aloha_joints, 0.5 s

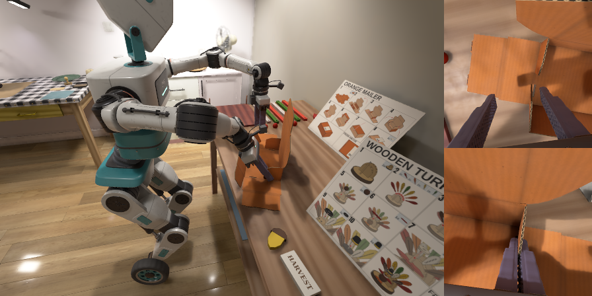R joints 104 35 -125 111 -129 63 -78, 552 -192 19, 57 -11 -81, -19 -98 0, 3. L joints 99 15 -97 72 -84 86 -119, 550 70 102, 6 1 -100, 9 -100 0, 71. Torso joints 277. Base. Camera 344 -825 585, 2 83 -56, 100 -3 0
[1.722, 0.268, -1.696, 1.248, -1.459, 1.509, -2.077, 0.55, 1.807, 0.619, -2.180, 1.940, -2.255, 1.099, -1.355, 0.02, 0.277, 0.000, 0.000, 0.000]

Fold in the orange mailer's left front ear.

[1.717, 0.354, -1.716, 1.192, -1.458, 1.525, -1.857, 0.63, 1.767, 0.607, -2.194, 1.899, -2.258, 1.055, -1.367, 0.03, 0.276, 0.000, 0.000, 0.000]
